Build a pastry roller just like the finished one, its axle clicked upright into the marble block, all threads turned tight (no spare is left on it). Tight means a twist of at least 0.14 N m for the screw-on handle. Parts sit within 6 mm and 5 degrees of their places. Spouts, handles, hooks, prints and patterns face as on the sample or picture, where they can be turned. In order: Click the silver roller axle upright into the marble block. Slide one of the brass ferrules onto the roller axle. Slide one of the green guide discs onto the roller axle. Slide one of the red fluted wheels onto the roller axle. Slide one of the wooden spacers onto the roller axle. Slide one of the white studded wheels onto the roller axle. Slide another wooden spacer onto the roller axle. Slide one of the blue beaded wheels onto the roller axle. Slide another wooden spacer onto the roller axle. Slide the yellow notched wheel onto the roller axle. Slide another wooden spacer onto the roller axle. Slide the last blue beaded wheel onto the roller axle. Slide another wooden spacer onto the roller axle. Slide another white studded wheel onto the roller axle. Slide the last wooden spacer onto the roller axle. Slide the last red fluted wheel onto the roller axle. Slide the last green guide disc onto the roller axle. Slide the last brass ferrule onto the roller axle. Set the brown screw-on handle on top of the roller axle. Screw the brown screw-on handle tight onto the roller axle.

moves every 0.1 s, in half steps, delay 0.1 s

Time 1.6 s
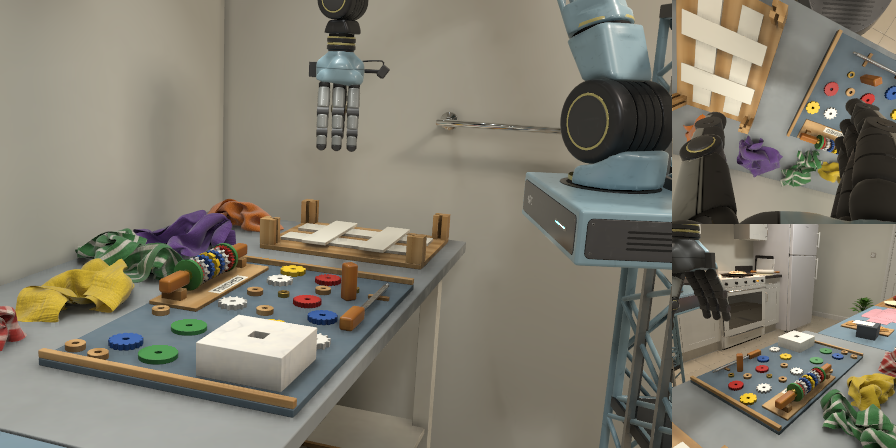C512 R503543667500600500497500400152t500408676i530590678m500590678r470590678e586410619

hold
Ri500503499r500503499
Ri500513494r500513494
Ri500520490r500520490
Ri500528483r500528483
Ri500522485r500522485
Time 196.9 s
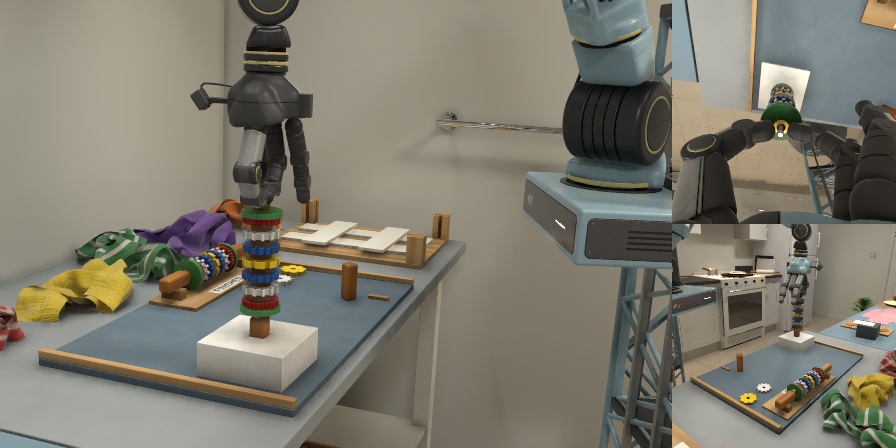C512 R476551518500600500523500597014t500477658i530600673m500514660r470600674e568413532

Rt500500499m500499500
R500498500t500499500m500501500
R502498500
R518492496t500498500m500502500
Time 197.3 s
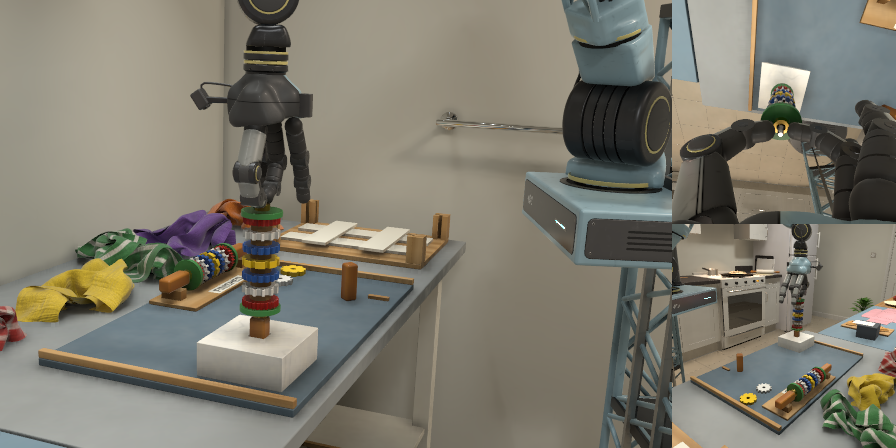C512 R476551518500600500523500597015t500476658i530600673m500515660r470600674e568413532

R537488493t500496500i500511494m500507500r500511493
R555486500500498500500t500493500i500517489m500510500r500516490
R561492516500494500500t500491501i500519488m500512500r500516489
R550506543500488500500t500490502i500513491m500511500r500514490
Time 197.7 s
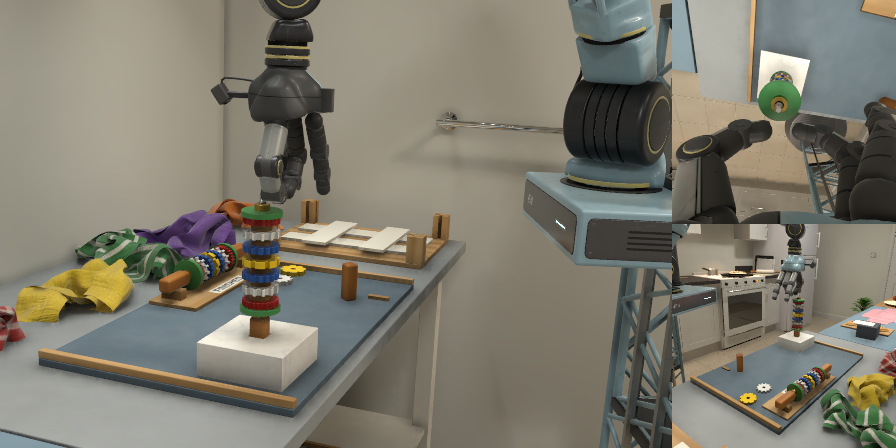C512 R485549517500600500522500598027t500472658i530612666m500522660r470612667e574410535

R538524569500482500500t500494501i500508493m500508500r500510492
R528536587500478498500t500498500i500504496
R525538591502478498500t500501499r500503497
R525538591502478500500t500501499i500503497
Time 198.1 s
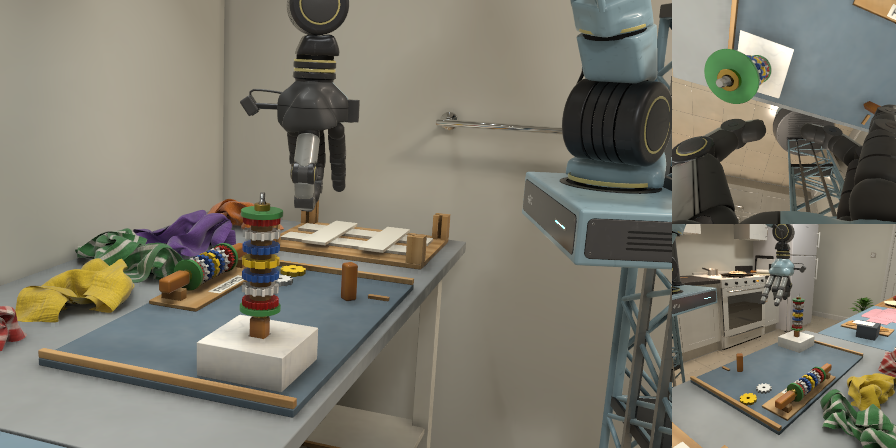C512 R493554533500600499508501600043t500465659i530620661m500531660r470623658e577406543

R525538591500478500500i500503497
R523538594500478500500i500503497
R523538594502478500500i500503497
R525540591502478500500i500503497e479506521
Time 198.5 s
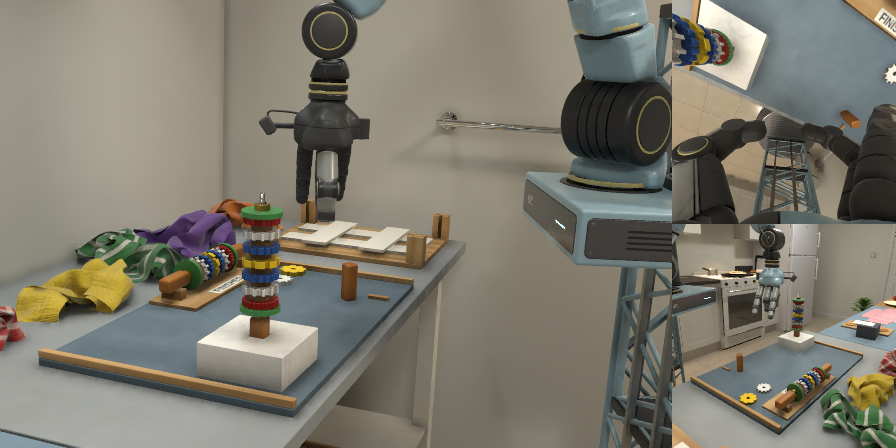C512 R498563553500600499492501600042t500466658i530618663m500532660r470624657e574406549

R525540591500478500500i500503497
R525538591500478500500
R525538593502478500500i500505496
R525538589502478500500i500506495
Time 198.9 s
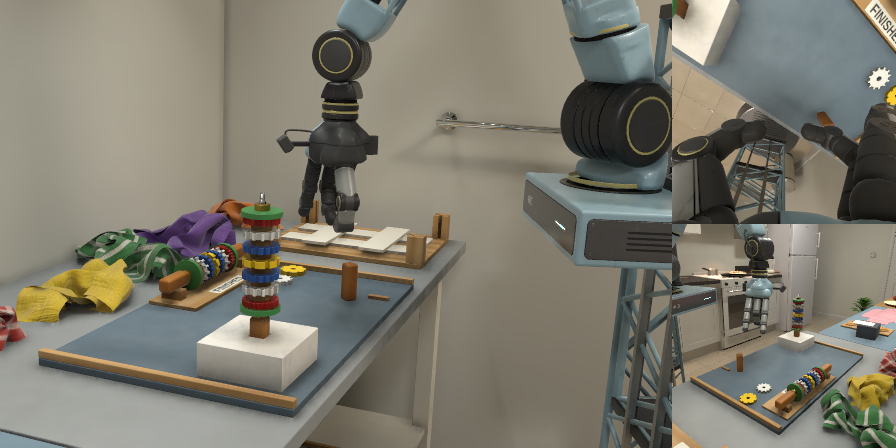C512 R503571572500600499475501597042t500466658i530615665m500532660r470624657e569407556

R522538588500478500500
R522538588500480500500i500505496
R522538586502480500500i500505496e459518528
R517542566502484500500i500505496e454522519
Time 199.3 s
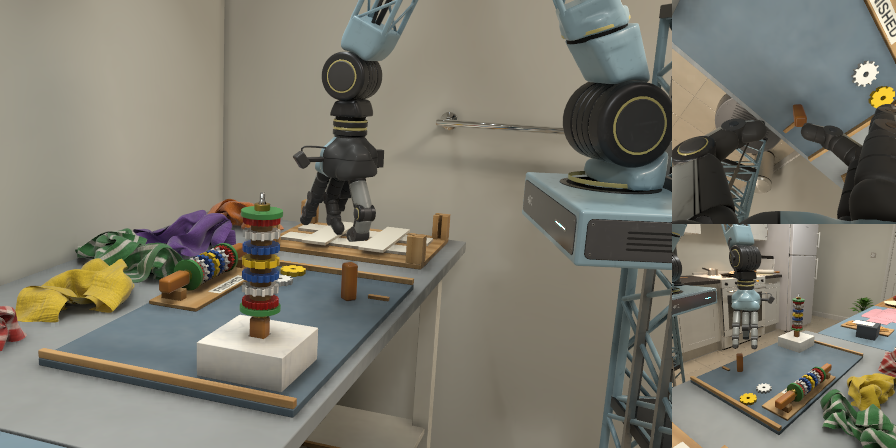C512 R508580591500600499460501591042t500466658i530620661m500532660r470624657e561410566

R512546543502490502500i500503497e453524525
R508544525500494502500e459522526
R504534512500498500500e468518519
R500520502
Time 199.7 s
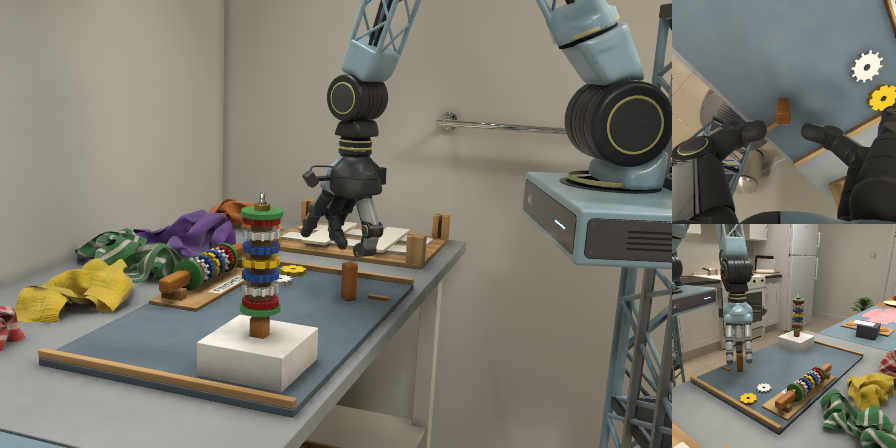C512 R510589600500600499453500588042t500466658i530624658m500532660r470624657e551414571

hold
hold
hold
hold
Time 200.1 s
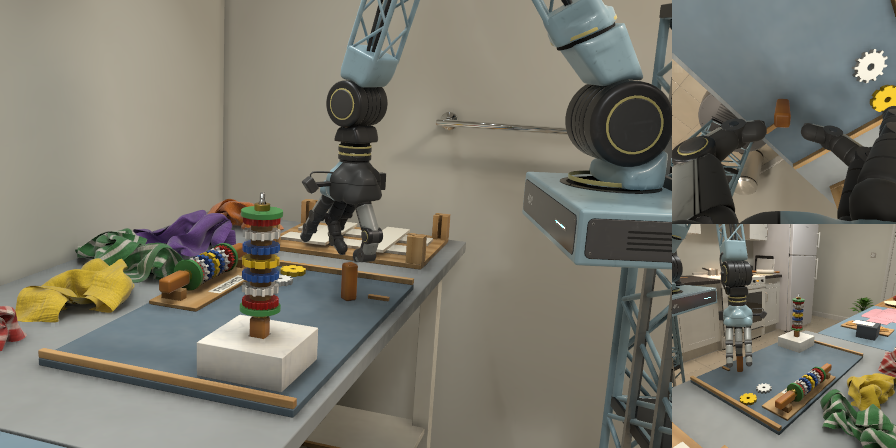C512 R510590600500600500453500588042t500466658i530624657m500532660r470624657e549416573

R500516500t500503500m500497500
R502532500t500504499i500499501m500495498r500499501
R500542500t500502500i500501500m500499500r500501500
R500544500t500502500i500500501m500497499r500500501
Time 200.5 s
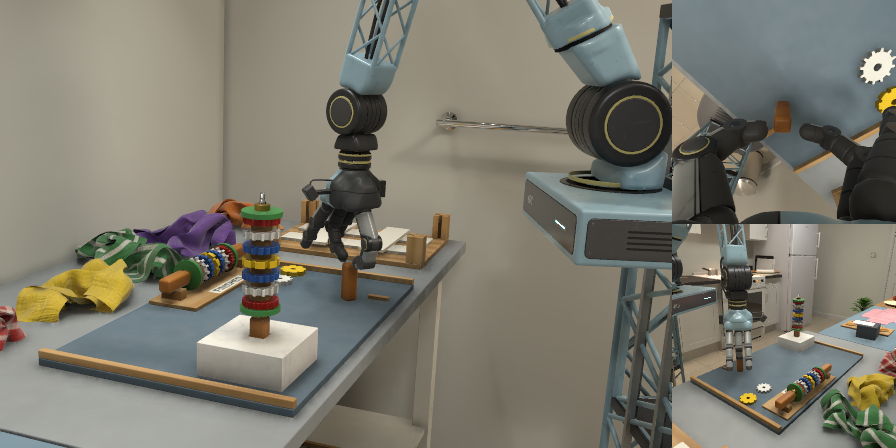C512 R510595600500600500453500588037t500469657i530624657m500529659r470624657e546418574

R500538498t500505499i500496504m500493498r500495505
R500528500t500501500i500499500m500499500r500499500
R500514500t500499500i500501499m500502501r500501499
Rr500505496
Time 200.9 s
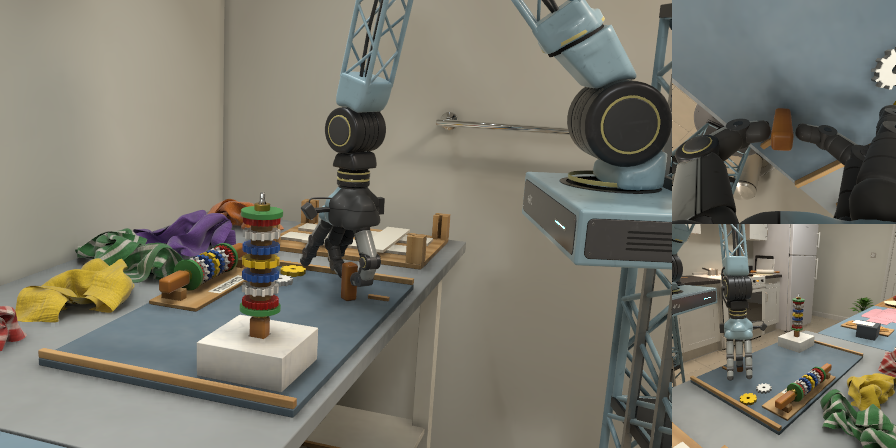C512 R510602600500600500453500588031t500471657i530622659m500525659r470620661e539423578

R500500500r500503497
Rr500503497
Rt500503500m500498500
Rt500506500m500495500
R500502500
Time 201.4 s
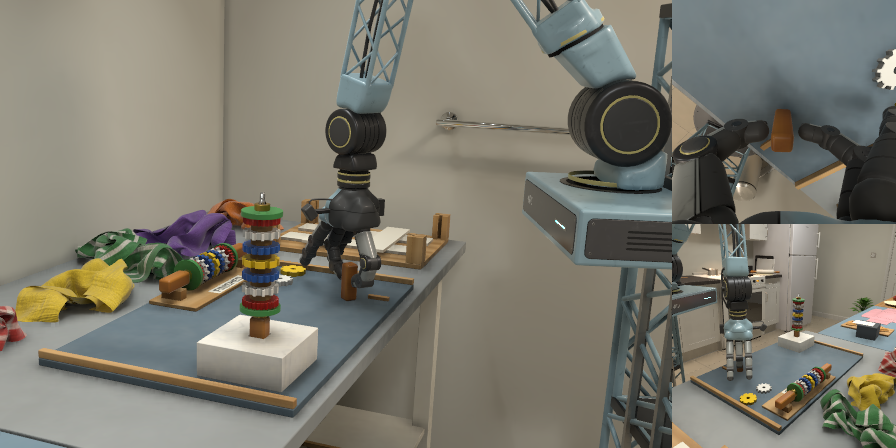C512 R510603600500600500453500588035t500469657i530624657m500528660r470624657e539423579

Rm500495500
R500502500t500502500m500495500
Rt500502500m500495500
Rt500503500m500495500
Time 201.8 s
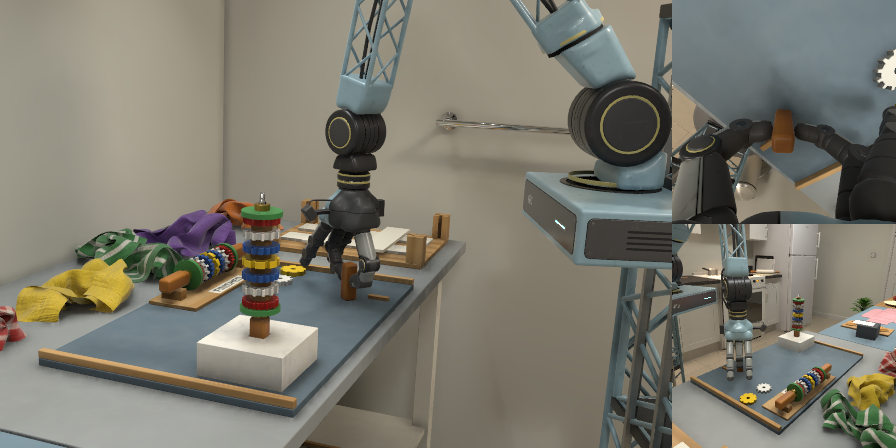C512 R510603600500600500453500588024t500475658i530624657m500522660r470625657e538424579

Rt500500501m500501500
Rt500503498i500498502m500494497r500497502
R500496500t500507496i500493506m500487493r500493506
R500488500t500510494i500493506m500481490r500493506
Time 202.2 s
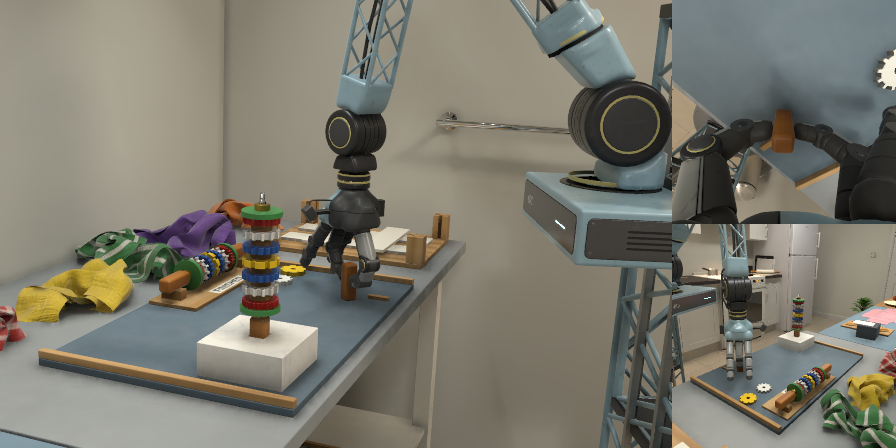C512 R510603600500600500453500588021t500476658i530624657m500520660r470624657e538424579

R500470498500498500500i500492506m500483491r500492506
R499456494500496500500t500511495i500492506m500482491r500492506
R494448483500486500500i500492506r500492506
R488446471500476500500i500492505r500492505
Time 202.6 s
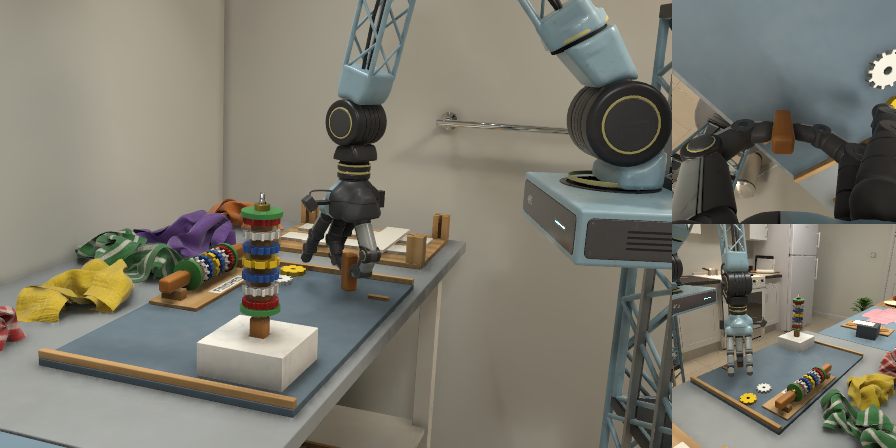C512 R510597600500600500452500588018t500477657i530615665m500518659r470615665e543420576

R485448462500468500500i500492505r500492505
R482454456500464500500i500492505r500492505
R482458456500464500500i500492505r500492505
R480458456500464498500i500493504r500492504
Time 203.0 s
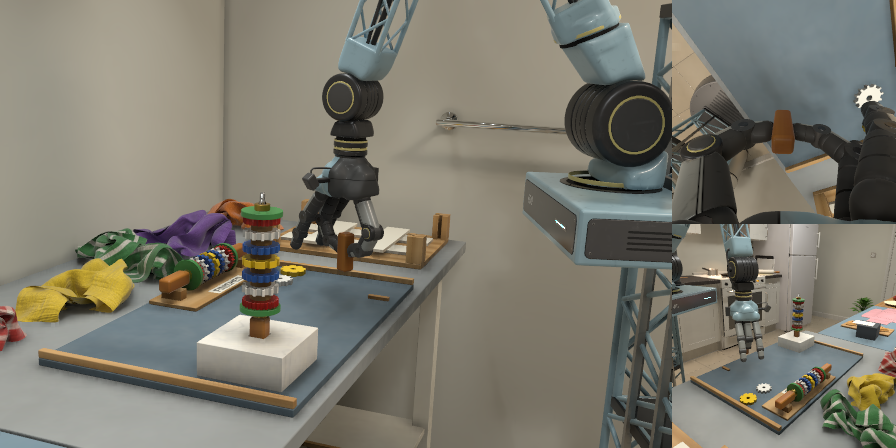C512 R507586592499600500434500575018t500477657i530605671m500518659r470605671e553413569

R482458456500462498500
R481458454500462500500
R481458454500462500500r500497501
R479456454500464500500
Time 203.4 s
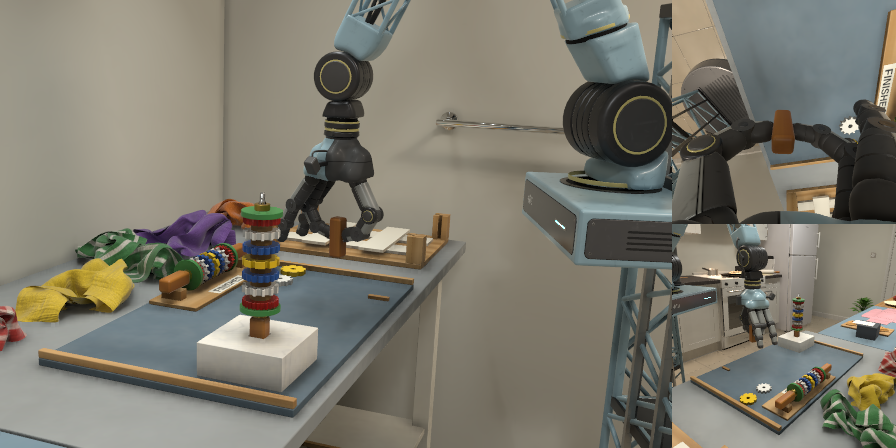C512 R503577582500600500416500554018t500477657i530599675m500518659r470597675e561409565

R480458456500464500500
R482458456500462500500
R482458456500462500500
R481456454498464498500
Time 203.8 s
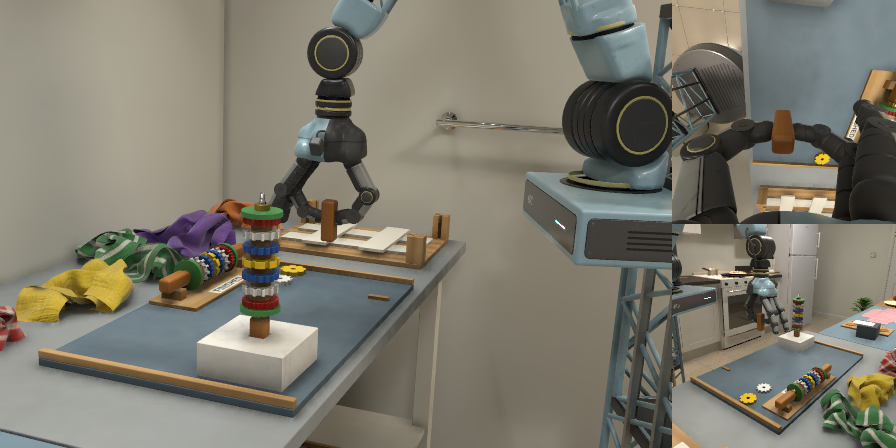C512 R499568573500600501404499528018t500477657i530599675m500518659r470595676e568406563

R481458454498464498500
R482458456500464500500
R482458456500464500500
R481458454500462500500
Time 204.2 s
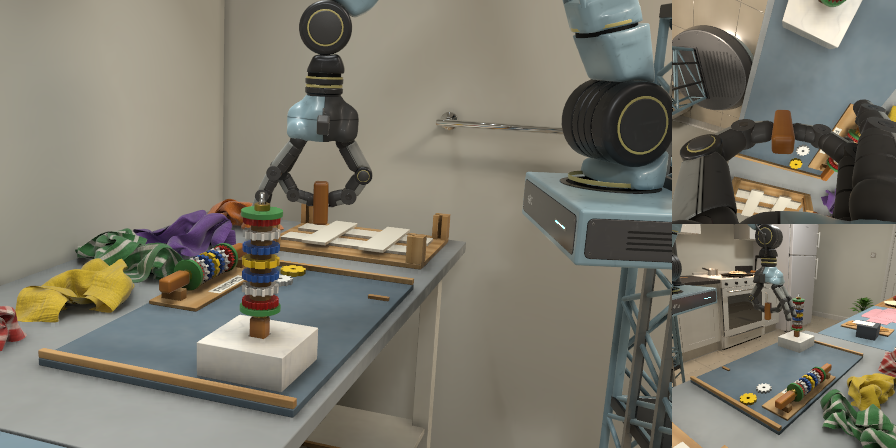C512 R495559563500600500400500501018t500477657i530599675m500518659r470595676e573404563

R480456456500462500500
R482456456500464500500
R481458454498464500500
R481460454498464498500
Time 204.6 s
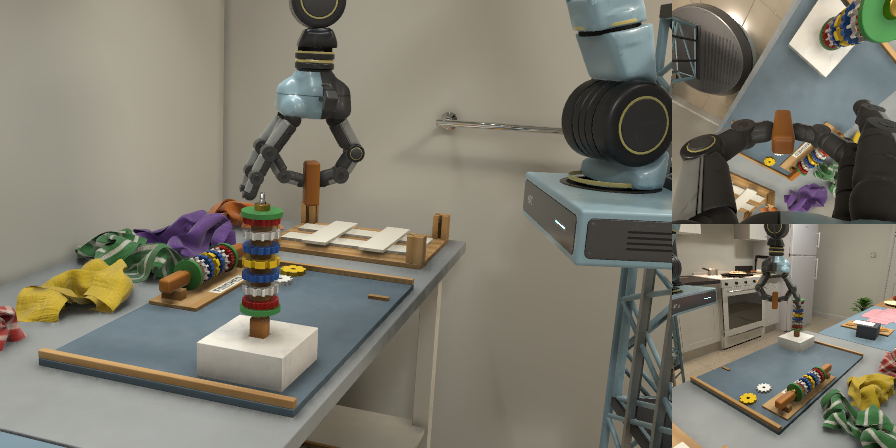C512 R491549553499600501404500473018t500477657i530599675m500518659r470595676e577403562

R480458456500464498500
R479456454500462500500
R481456454500462500500
R482458456500464500500
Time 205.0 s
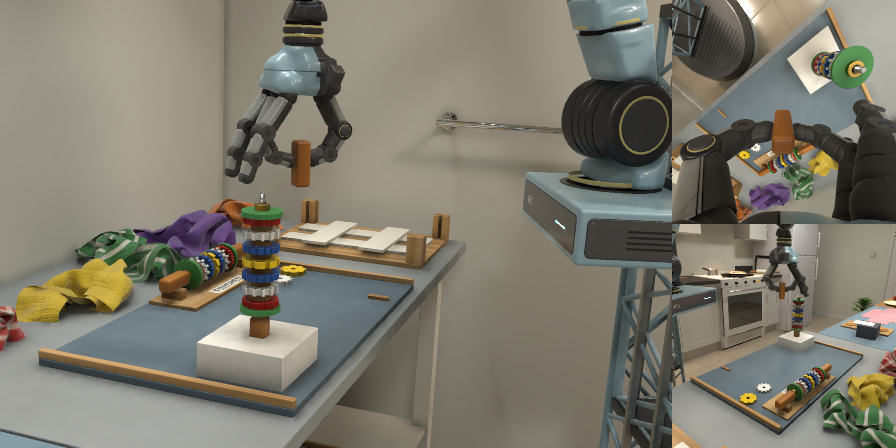C512 R487540543500600500415500447018t500477657i530599675m500518659r470595676e578403562

R480462456500464500500
R479468452498464500500
R479482448498464500500
R478494444500462500500
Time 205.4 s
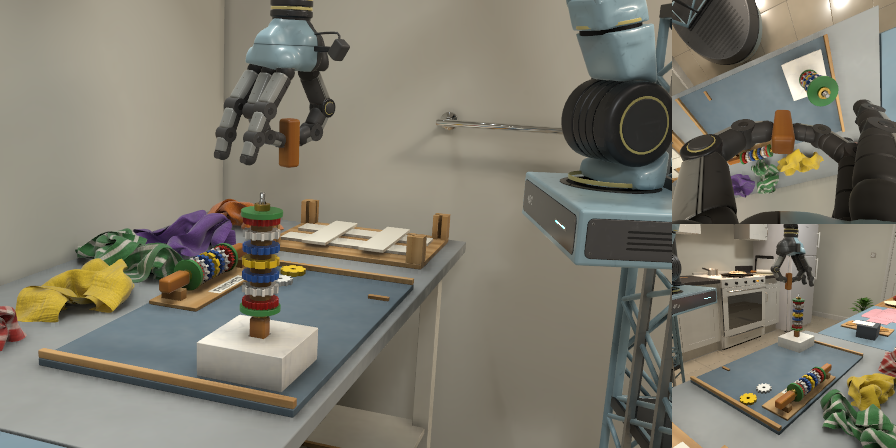C512 R483532533500600500433500426018t500477657i530599675m500518659r470595676e578403561

R476504443500462500500
R476508445500466500500
R482512456500472500500
R487512465500478500500
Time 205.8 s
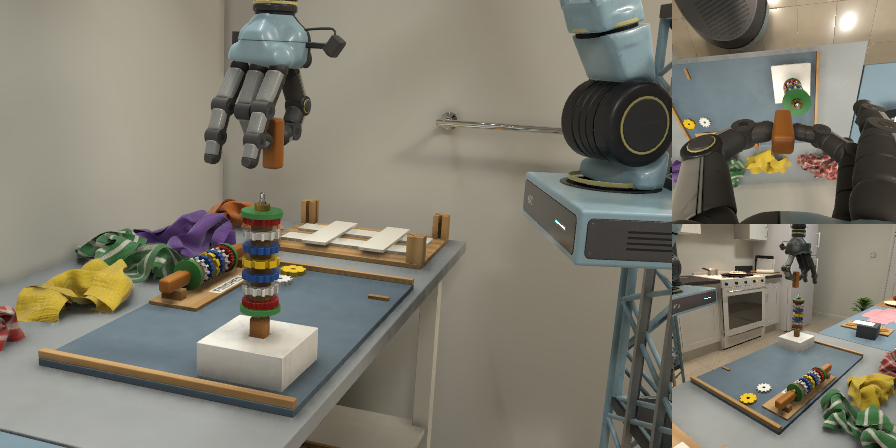C512 R478532521500600500456500410018t500477657i530599675m500518659r470595676e572406557

R493516481498488500500
R497520492
R500514500
hold
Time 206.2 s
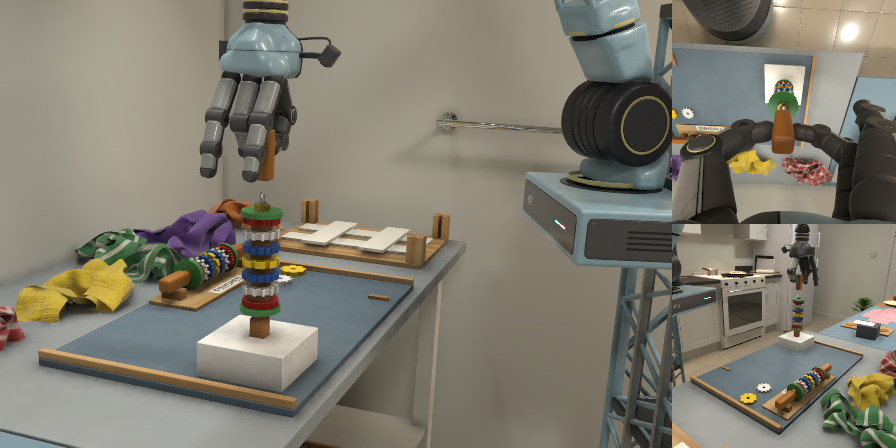C512 R476535516500600500465500406018t500477657i530599675m500518659r470595676e567408555

hold
R500506500
R498512500
R498516500
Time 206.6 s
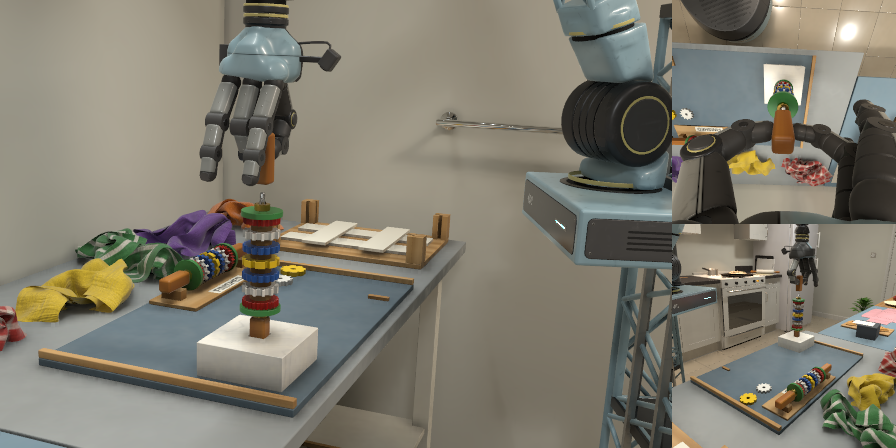C512 R476536516500600500465500406018t500477657i530599675m500518659r470595676e567408555

R500516500
R502516500e497504490
R500514500
R500510500
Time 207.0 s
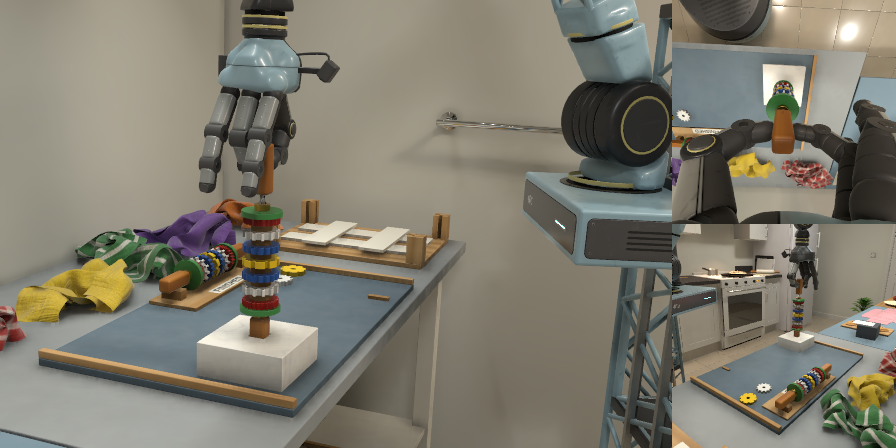C512 R476540516500600500465500406018t500477657i530599675m500518659r470595676e565409554

hold
hold
R500502500502504500500
R500502500502514500500
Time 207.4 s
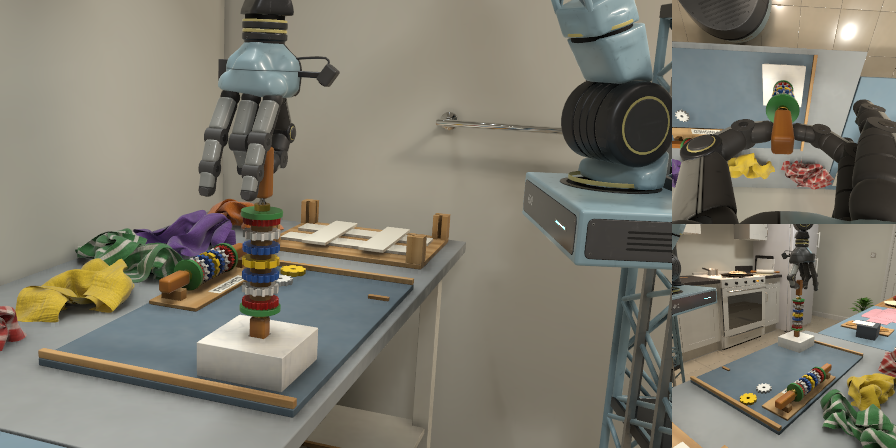C512 R475541516500600500465500406018t500477657i530599675m500518659r470595676e565409554

R500502500500534500500
R498502502500556500500
R498502502500574500500
R500502500500584500500
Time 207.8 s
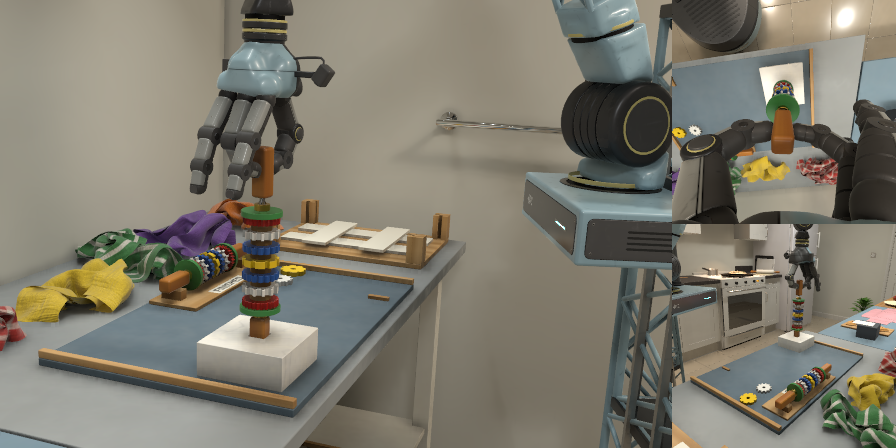C512 R475541517500600500444500417018t500477657i530599675m500518659r470595676e566409552

R500502500500588500500
R498502500500588500500
R498502500500588500500
R498502500500588500500
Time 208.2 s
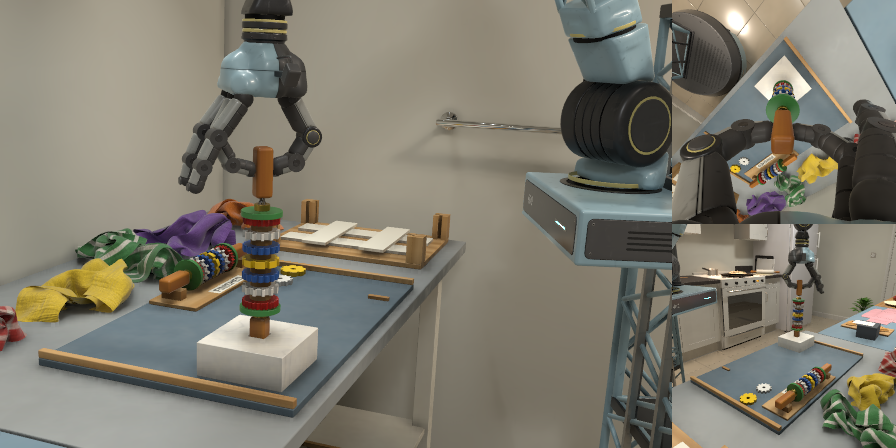C512 R475541517500600500406500467018t500477657i530599675m500518659r470595676e567409549

R498502500500588500500
R498502500500588500500
R498502500500590500500
R498502500500590500500
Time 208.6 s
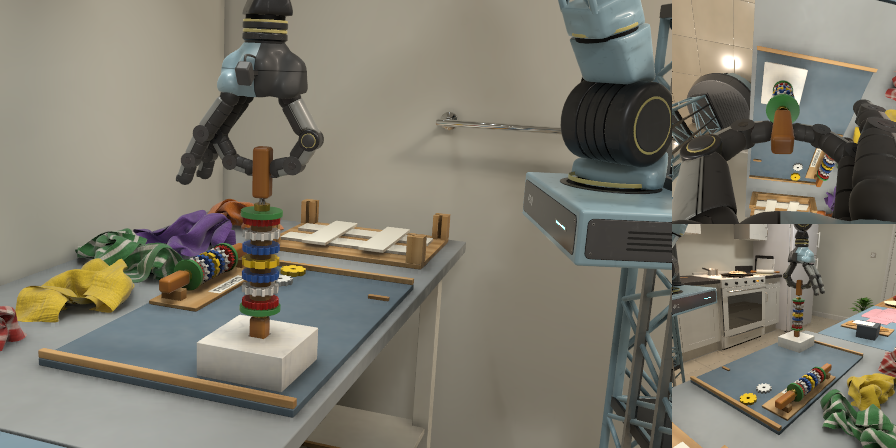C512 R475541517499600500405500531018t500477657i530599675m500518659r470595676e569409545

R498502500500588500500
R498502500500588498500e506506471
R498502500500590498500
R498502500502592500500
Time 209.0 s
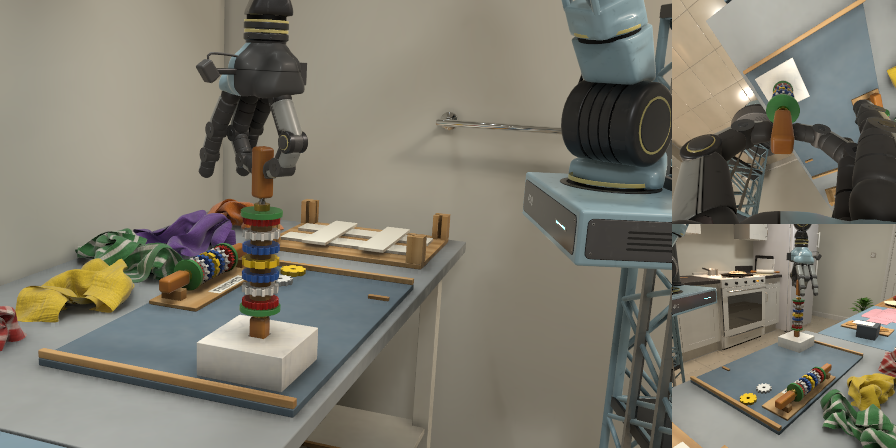C512 R476541517500600499444500583018t500477657i530599675m500518659r470595676e570410541

R498502500502592500500
R498502500500592500500
R498502500500594500500
R498502500500594500500
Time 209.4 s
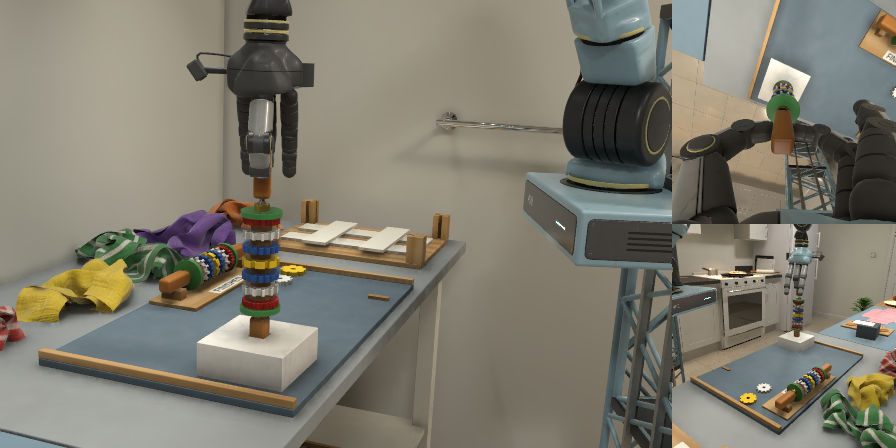C512 R476541517500600500509500600018t500477657i530599675m500518659r470595676e572410535

R498502500500592500500
R498502500500592500500
R498502500500592500500
R498500500500582500500
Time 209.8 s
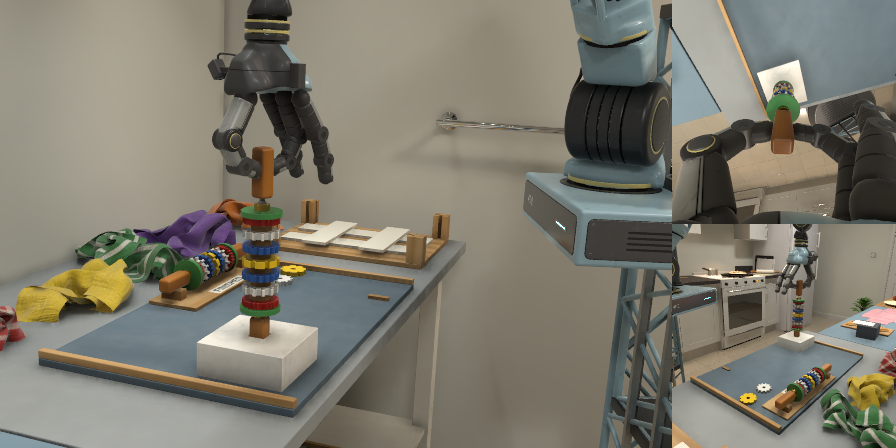C512 R476541517500600500571500571018t500477657i530599675m500518659r470595676e574412530

R498500502500570500500
R498502502500544500500
R498500502500518500500
hold
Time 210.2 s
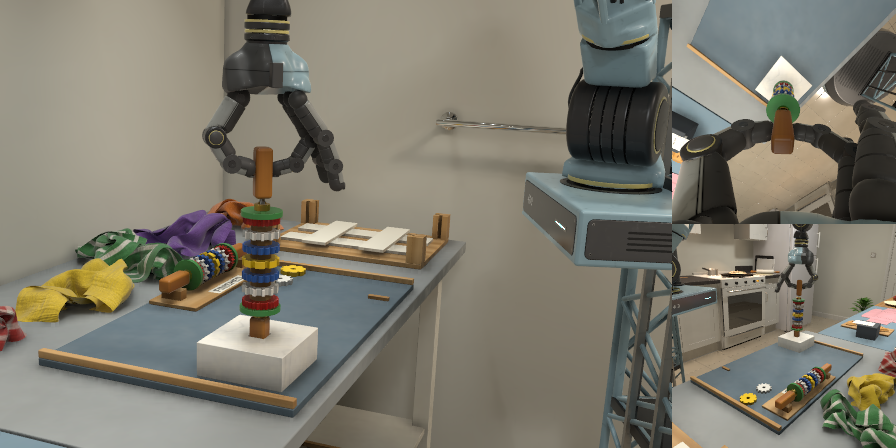C512 R476541517500600500596500528018t500477657i530599675m500518659r470595676e575413525

hold
R498500502500502500500t500507497i500499500m500489495
R498500502500504500500t500501499i500499500m500498499
Rt500499500i500501500m500500501
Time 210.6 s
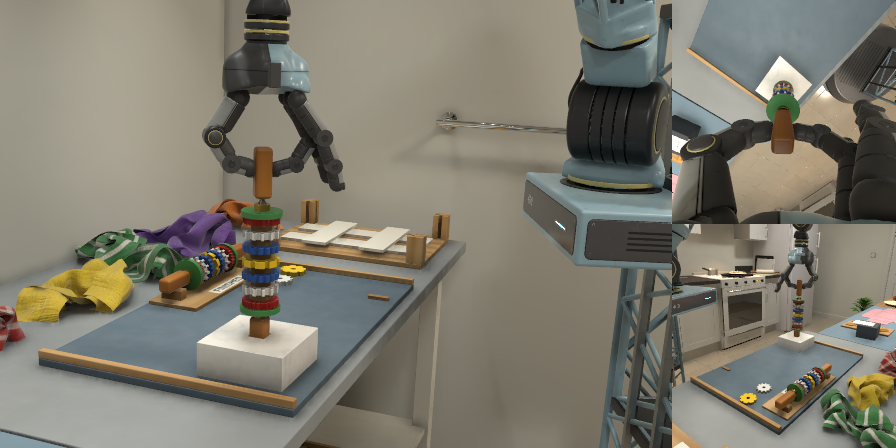C512 R476541517500600500597500526018t500477657i530598675m500518659r470595676e575413524

R500500502i500501500m500500499
R500500502500496500500t500499500m500500499
R500500500500488500500t500499500
R500500500500466500500t500496500m500503500
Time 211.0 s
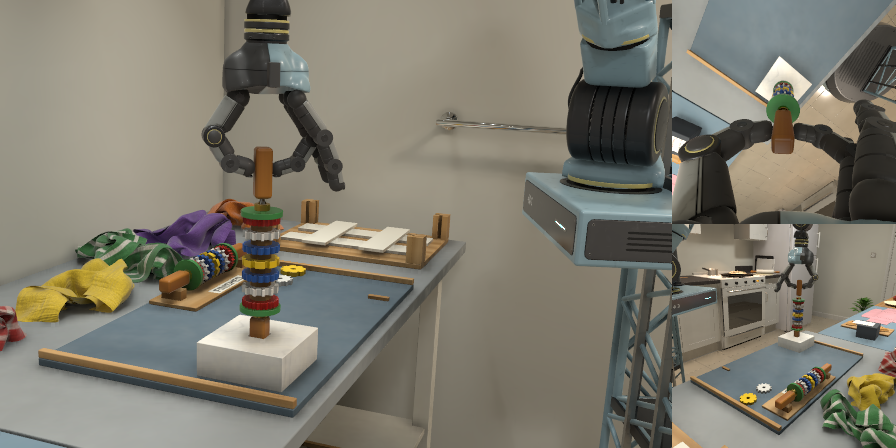C512 R476541517500600500597500526021t500475657i530599675m500520659r470595676e576413524

R500500502500442500500t500491500i500511493m500509500r500513493
R498500502500424500500t500491500i500515491m500511500r500517491
R500498500498414500500t500496501i500516490m500507501r500517490
R500500500500410500500t500500501i500514490m500502501r500515490
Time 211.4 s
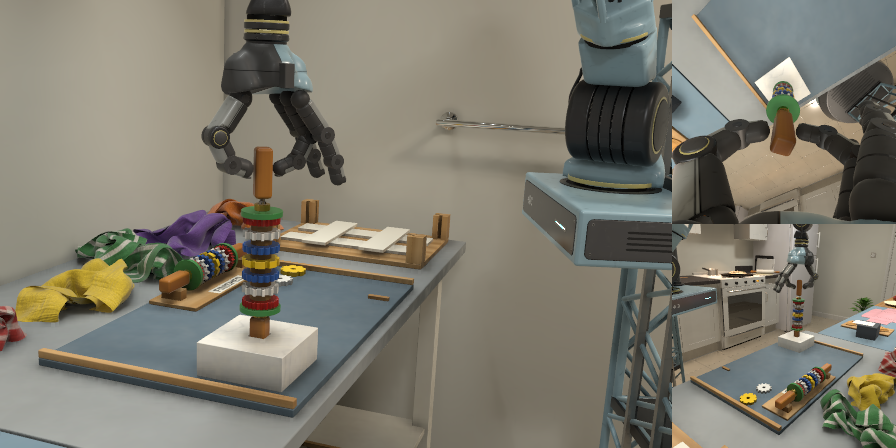C512 R476541517500600500580500561035t500469657i530607670m500527659r470605671e574412528

R500500502500408500500i500509493r500513490
R498500500500408500500i500506495r500510492
R498498502500410500500i500505495r500506495
R498500500500412500500
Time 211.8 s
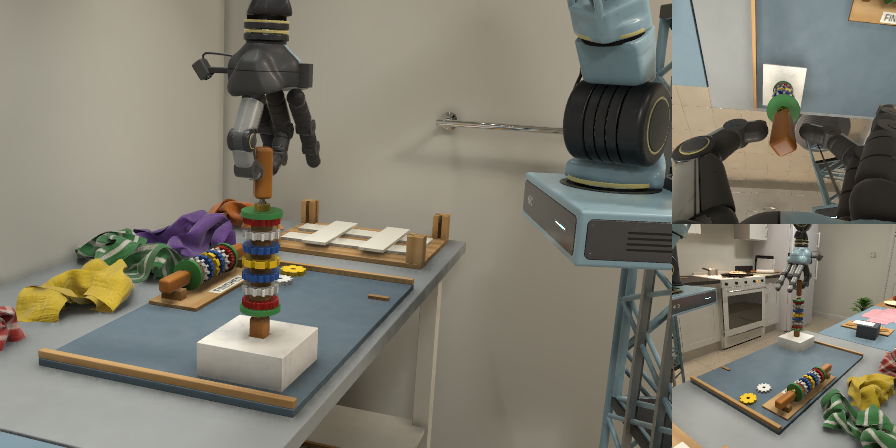C512 R476541517500600500523500597038t500468658i530621660m500529660r470621660e572411535

R500500500500412498500i500503497e492496515
R500500500500412498500i500505496
R500500500500412500500
R498500500498412500500
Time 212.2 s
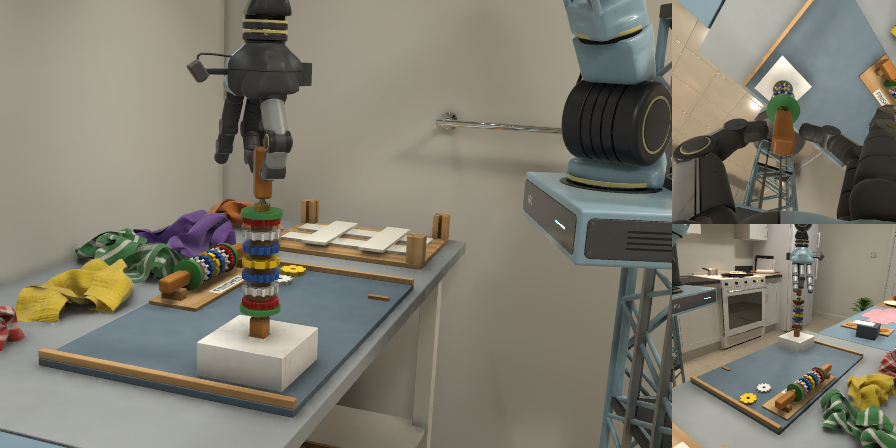C512 R476541517500600501458500591037t500469658i530621660m500529660r470624657e571410539

R500498500498414500500i500501499
R500500500500414500500
R500500500500412500500
R498500500500412498500
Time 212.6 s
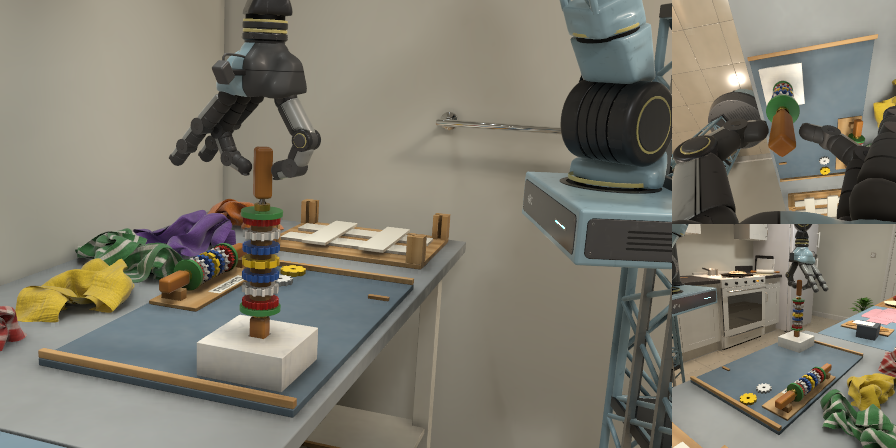C512 R475541517500600500411500546037t500469658i530625657m500529660r470624657e569409544

R500500500500412500500
R502500498500412500500
R502500498500412500500
R500500500500412500500
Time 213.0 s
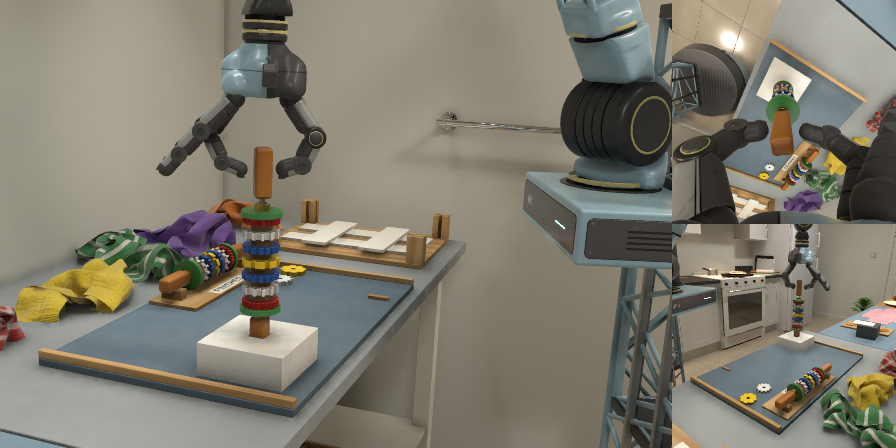C512 R475541516500600500402500481037t500469658i530625657m500529660r470624657e567409548

R500500500500412500500
R502498500500414500500
R500500500500414500500
R500500500500412498500e493502511
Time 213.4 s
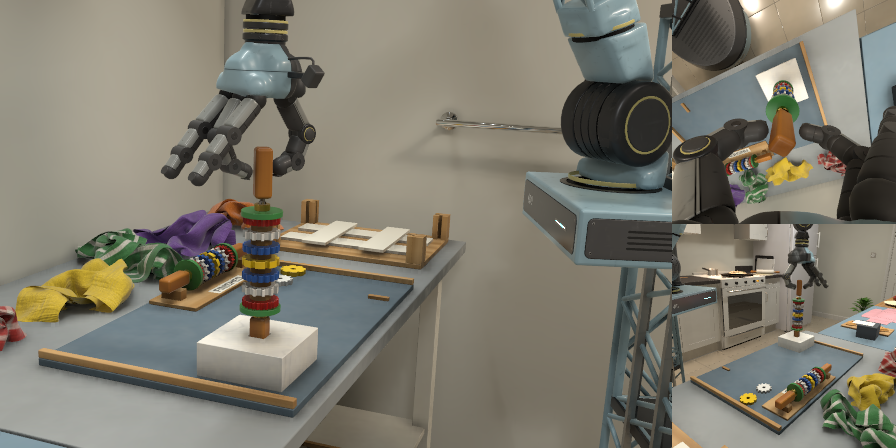C512 R476541516499600500434500425037t500469658i530625657m500529660r470624657e566409552

R500500500500412498500
R502500498500414500500
R502500502500424500500
R502500502500440500500
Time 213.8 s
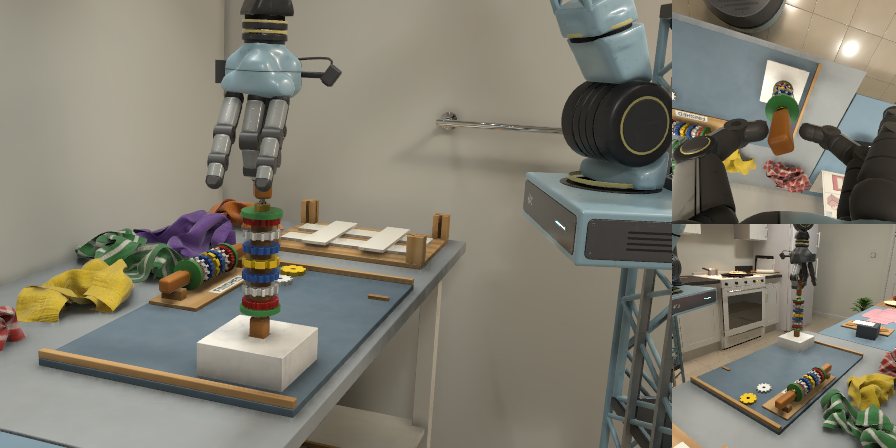C512 R476541516500600500494500400037t500469658i530625657m500529660r470624657e565409555

R500500500500468500500
R500500500500490500500
hold
hold
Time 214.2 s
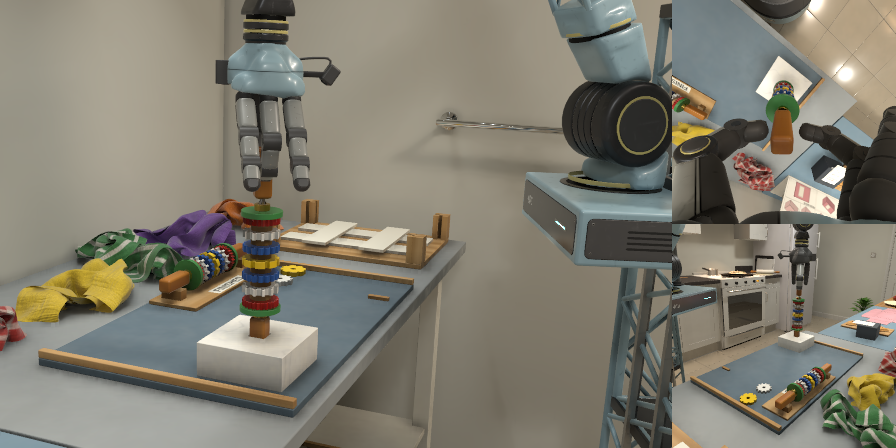C512 R476541516500600500522500403037t500469658i530625657m500529660r470624657e564409557

R500500500500498500500t500503500m500497500
R500500500500494500500t500505500m500495500
R500500502500492500500m500495500
R500500502500494500500t500504500m500495500
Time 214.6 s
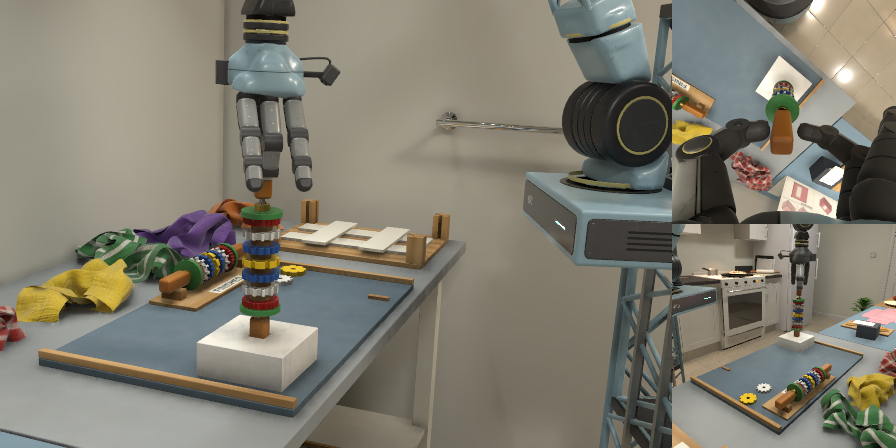C512 R476541516500600500525500403031t500471658i530625657m500526660r470624657e564409557

Rt500503500m500495500
Rt500503500m500495500
Rt500503500m500495500
Rt500500499m500495500
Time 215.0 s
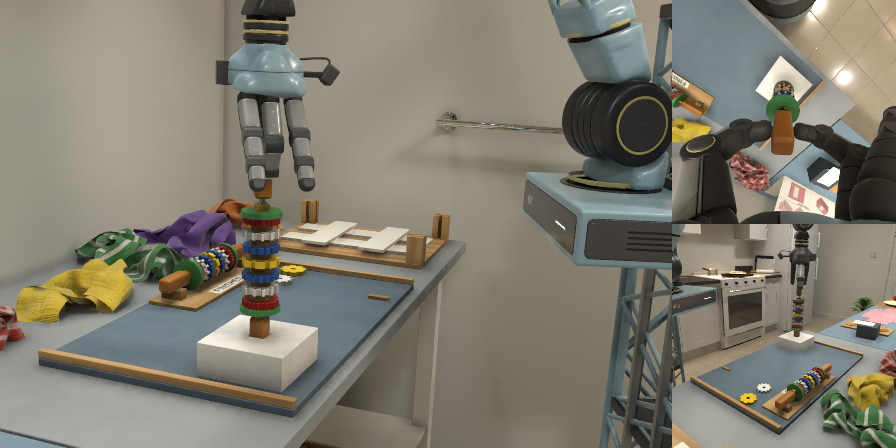C512 R476541516500600500527500404022t500475658i530625657m500520660r470624657e564409557

R498500500500506500500t500501499m500497499
R498500500500514500500t500504497i500496503m500493496r500495504
R498500500500536500500t500508496i500493506m500488493r500493506
R500500502500558500500t500508496i500493506m500487493r500492506
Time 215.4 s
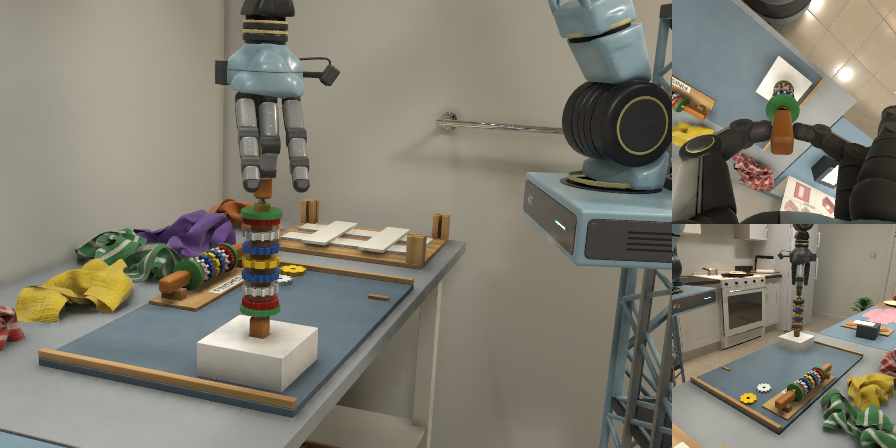C512 R476541516500600500519500402020t500475658i530622659m500518660r470622659e564409557

R500500502500574500500t500509496i500492506m500486493r500492506
R498498500500584500500i500492506r500492506
R498498500500588500500i500492506m500486493r500492505
R500498500500588500500i500492505r500492505
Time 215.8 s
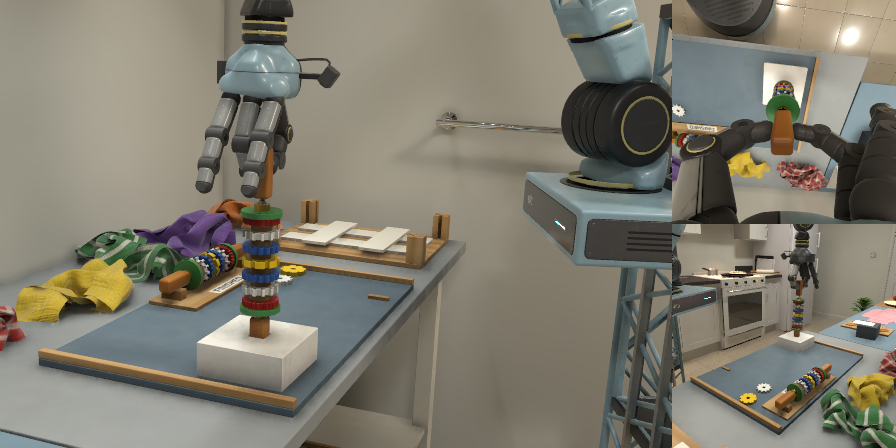C512 R475541516500600500463500407018t500476657i530613666m500518659r470612666e565409554

R500498502500588500500i500492505r500492505
R500498502500588500500i500492505r500492505
R500498500500588500500i500492504r500492505
R500500500500588500500i500494503r500492504
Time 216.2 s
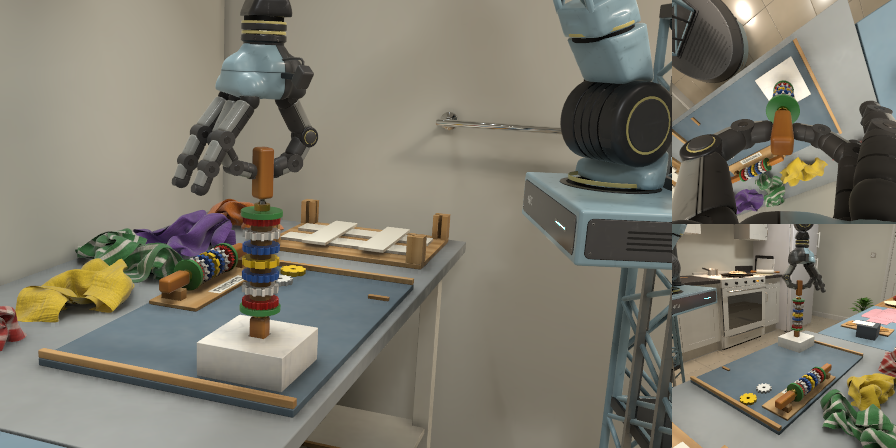C512 R475541517500600500414500450018t500476657i530604672m500518660r470603672e566409551

R500500502500588500500
R500498502500588502500i500495502r500496502
R500498500500590500500e511502474
R500498500500590500500
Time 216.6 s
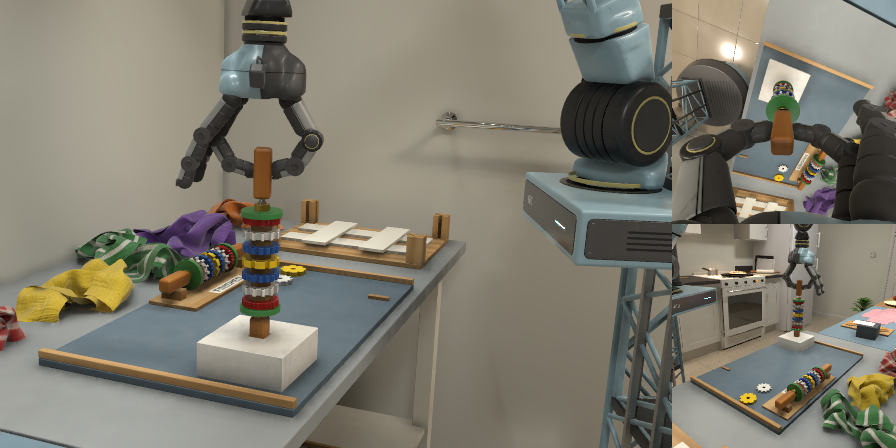C512 R475541517500600500401500514018t500476657i530597675m500518660r470596676e568409547

R500500500502588500500
R500498502500588500500
R500498500500588500500
R500498500500588500500
